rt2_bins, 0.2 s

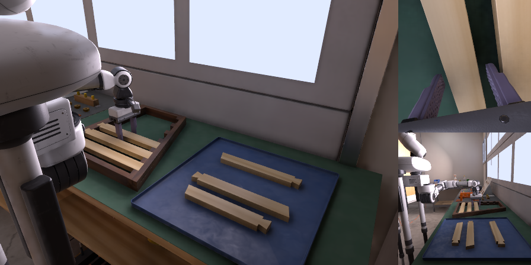R 647 205 34, 0 -1 -100, -100 5 0, 58. Base. Camera -41 -530 525, 77 46 -44, 52 -85 2

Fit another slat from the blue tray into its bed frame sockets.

0 127 121 148 128 128 128 120 128 128 128
